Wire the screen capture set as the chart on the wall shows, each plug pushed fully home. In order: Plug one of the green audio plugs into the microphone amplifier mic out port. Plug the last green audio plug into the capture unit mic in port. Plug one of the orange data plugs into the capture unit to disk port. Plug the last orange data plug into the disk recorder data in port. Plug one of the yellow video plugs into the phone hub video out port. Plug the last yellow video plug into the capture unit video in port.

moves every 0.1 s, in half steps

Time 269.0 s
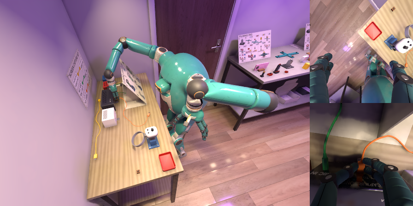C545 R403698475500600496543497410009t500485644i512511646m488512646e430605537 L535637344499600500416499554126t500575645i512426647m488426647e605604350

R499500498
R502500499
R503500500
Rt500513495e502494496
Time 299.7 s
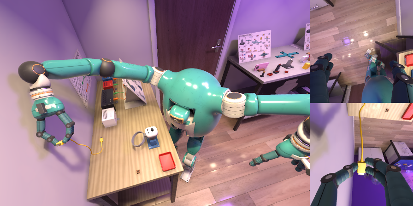C545 R416600311523579443593500538014t500484645i512516646m488516646e435587403 L606637302500600500400500507126t500575645i512426647m488426647e664604342

hold
hold
R498500501
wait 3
R520498512500502500500e492486537
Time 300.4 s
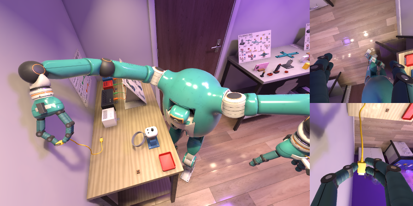C545 R416600311523579443593500537014t500484645i512516646m488516646e435587404 L606637302500600500400500506126t500575645i512426647m488426647e664604342

R545494528500504500500
R569490545500508500500i500491497m500491497
R584490554500510500500t500513495i500489496m500489496
R590494561500510500500t500511496i500490497m500490497e488480591
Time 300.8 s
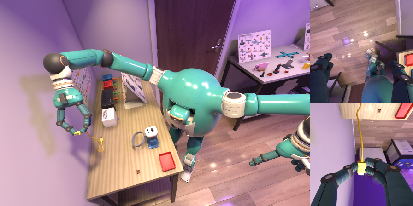C545 R431599321519579441595501531014t500484645i512516646m488515646e430582421 L606637302499600500400499506126t500575645i512426647m488426647e664604342

R585500568502510499500t500513495i500489496m500489496e496482588 Le498496501
R565512581504512499500t500514494i500488496m500488496e496492588
R541532593509514498500m500489496e493506587
R516534597513516500500
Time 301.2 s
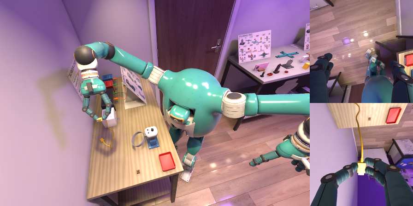C545 R443602339513581442598500521014t500484645i512515646m488515646e429580440 L606637302499600500400499507126t500575645i512426647m488426647e664603342

R494546595520518502500i500489496
R476552588520518502500
R465554587518516501500
R461556585518516501500
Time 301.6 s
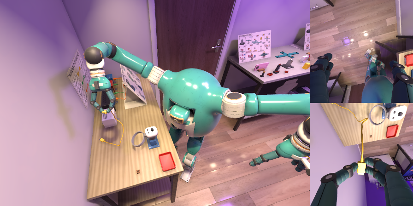C545 R437614358505588452600499508014t500484645i512515646m488515646e428586455 L606637302499600500400499507126t500575645i512426647m488426647e664603342

R462558584520516502500
R467560580520516502500
R470566578518518501500
R473572575517524499500t500513495i500490496m500490496
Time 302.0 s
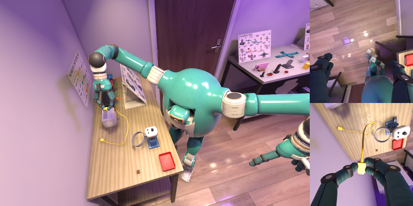C545 R430627376498593464600499494014t500484645i512515646m488515646e428593467 L606637302499600500400499507126t500575645i512426647m488426647e664603342

R479576573517530496500t500510496i500493497m500492497
R484580569518536493500
R490584564518540493500i500492497
R495588561518540493500
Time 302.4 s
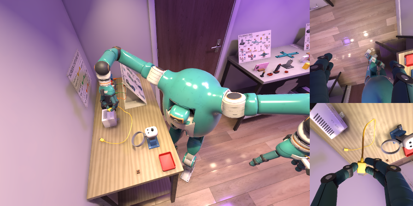C545 R427645391495597477594498467014t500484645i512516646m488515646e430601477 L606637302499600500400499506126t500575645i512426647m488426647e664603342

R498590558518542493500
R498592555518544491500
R498592552518546491500e502520516
R500594551517546492500
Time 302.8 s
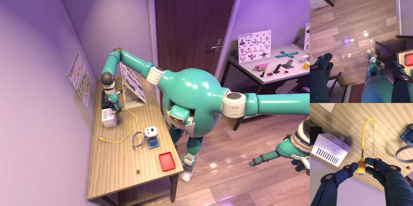C545 R427663402495599490581498441014t500484645i512516646m488515646e432605482 L606637302499600500400500507126t500575645i512426647m488426647e664603342

R499592550514546492500
R497594554511544491500t500512496i500490497m500490497
R496594552505542493500t500514495i500489496m500489496
R495588545502540493500t500514494
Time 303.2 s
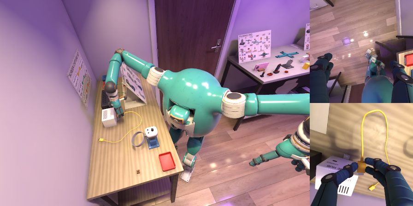C545 R426686414500600499554499416014t500484645i512515646m488515646e434608486 L606637302499600500400499507126t500575645i512426647m488426647e664604342

R494578538501538494500i500489496m500488495
R492560529499532496500t500514494
R496542521500522497500
R499520511502512499500t500512495i500490496m500490496
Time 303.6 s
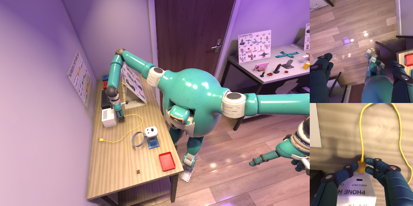C545 R425698420503600499536498407014t500485645i512515646m488515646e435609488 L606637302499600500400500507126t500575645i512426647m488426647e664604342

R500506503t500509496i500492497m500492497
hold
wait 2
R496500498
R490500497500498500500
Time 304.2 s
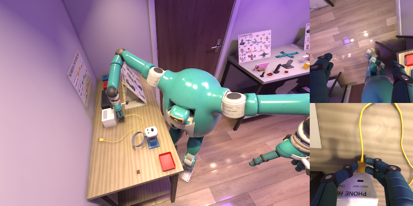C545 R425698420503600499535498406014t500484645i512515646m488515646e435609488 L606637302500600500400500507126t500575645i512426647m488426647e664604342

R488502497
R488502497500498500500
R490500497
R490500497
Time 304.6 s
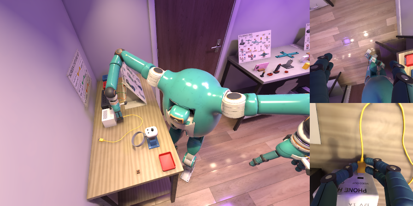C545 R422698420503600499536498407014t500484645i512515646m488515646e434608486 L606637302500600500400500507126t500575645i512426647m488426647e664604342

R490500497
R489500496
R489500496
R489500499
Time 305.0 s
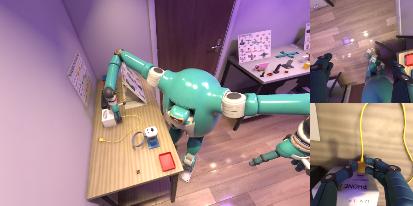C545 R420698419503600499536498407014t500484645i512515646m488515646e433608485 L606637302500600500400500507126t500575645i512426647m488426647e664604342

R489500499
R488500497t500512495m500491496
R483500495498500501500t500513495i500490497m500489496
R481500495t500514494i500488496m500488495
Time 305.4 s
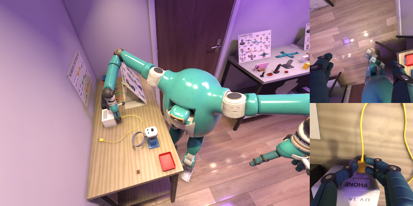C545 R419698419504600500536498407014t500484645i512516646m488515646e433608485 L606637302499600500400499507126t500575645i512426647m488426647e664604342

R481500495498500504500
R478500495
R477500493498500504500
hold
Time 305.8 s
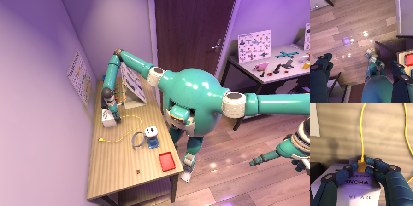C545 R418699418503600499537498407014t500485645i512516646m488515646e432608484 L606637302499600500400499507126t500575645i512426647m488426647e664604342

R485498494t500515494m500489497
R489498496500500503500
R493498498
R496500498500500500500
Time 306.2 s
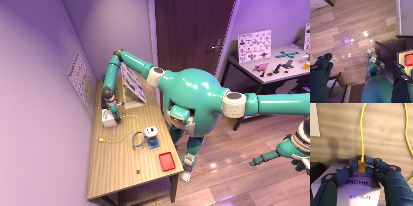C545 R418698419503600499537498407014t500485645i512516646m488515646e432608484 L606637302499600500400499507126t500575645i512426647m488426647e664604342

R499500498
R502500499
R504500499
Rt500514494i500490496m500490496
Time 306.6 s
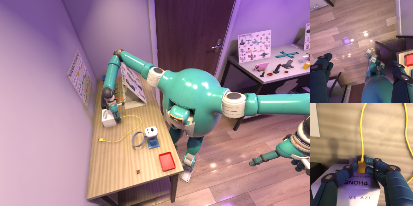C545 R418699419503600499537498407013t500485645i512515646m488515646e432608484 L606637302500600500400500506126t500575645i512426647m488426647e664604342

Rt500511496i500493498m500492497
R503498500t500513495i500492497m500491496
Rt500514494i500490496m500490496
Rt500515493m500489495
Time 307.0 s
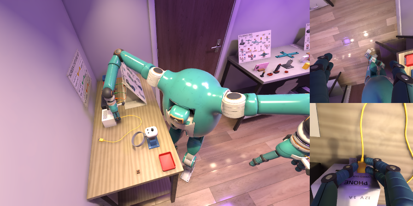C545 R418698419502600499537498407014t500485645i512515646m488515646e433608485 L606637302500600500400500507126t500575645i512426647m488426647e664604342

hold
Rt500509497i500494498m500493498
Rt500501500i500499500m500499500
Rt500499500i500501500m500501500
Rt500498500i500503500m500502500
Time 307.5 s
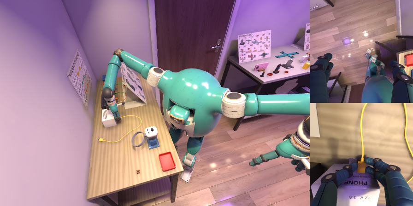C545 R418698419503600499537498407016t500483646i512516647m488516646e433608485 L606637302500600500400500507126t500575645i512426647m488426647e664604342

R503500500t500497500i500504500m500504500
Rt500495500i500505500m500505500
hold
hold
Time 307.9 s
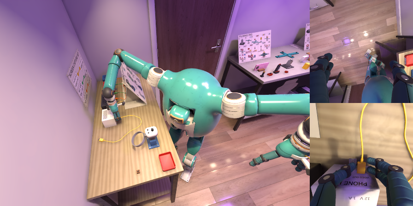C545 R419698419503600499537498407024t500479646i512520647m488520646e433608485 L606637302500600500400500507126t500575645i512426647m488426647e664604342

hold
Rt500499500i500501500
R500498500
R501490502
R503476500
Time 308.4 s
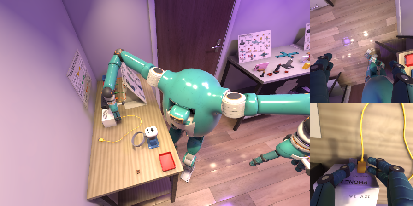C545 R419697419503600499537498407028t500477646i512522647m488522646e433608485 L606637302500600500400500507126t500575645i512426647m488426647e664604342

R506462501
R510458490500502500500t500499500i500502500m500502500
R514470463500510500500
R515484429501516502500t500499500
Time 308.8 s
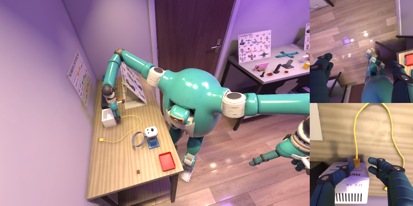C545 R421690413502600499532498405030t500476646i512523647m488523646e433608485 L606637302499600500400500507126t500575645i512426647m488426647e664604342

R512490406502520503500
R499496399502524503500
R470504401501530502500
R443512412500532500500
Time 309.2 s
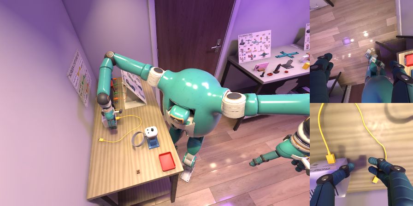C545 R419689395500600500516500401031t500476646i512524647m488524646e423604464 L606637302500600500400500507126t500575645i512426647m488426647e664604342

R425518425500532500500e477494413
R418522435498528501500
R421520446500524503500
R432520457498522501500
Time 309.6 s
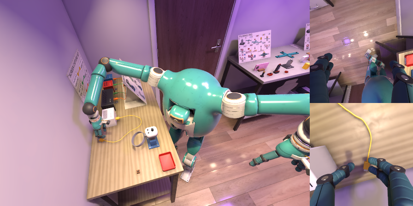C545 R401694379500600501493501400031t500476646i512524647m488524646e419604446 L606637302500600500400500507126t500575645i512426647m488426647e664604342

R449514469498516501500
R468508482498510501500
R485504491
R496502498
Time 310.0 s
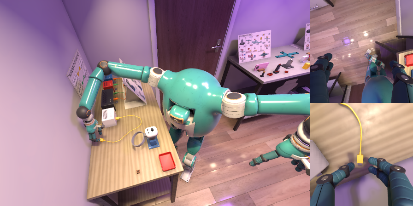C545 R395695376500600500487500401031t500476646i512524647m488524646e418607440 L606637302500600500400500507126t500575645i512426647m488426647e664604342

hold
hold
R501508502
R502520503
R504532505
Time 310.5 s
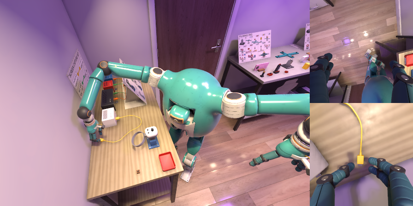C545 R395697376500600500487500401031t500476646i512524647m488524646e417607440 L606637302499600500400500506126t500575645i512426647m488426647e664604342

R502538503
R502540503e497510487
R501534502500502500500
R500524500
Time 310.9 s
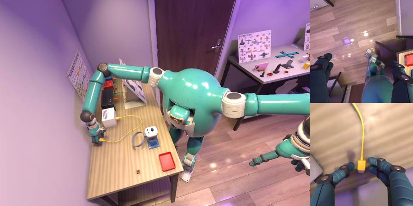C545 R396705376500600500486500401031t500476646i512524647m488524646e417610438 L606637302500600500400500507126t500575645i512426647m488426647e664604342

R500518500
hold
R500506500t500505500i500496500m500496500
Ri500495500m500495500
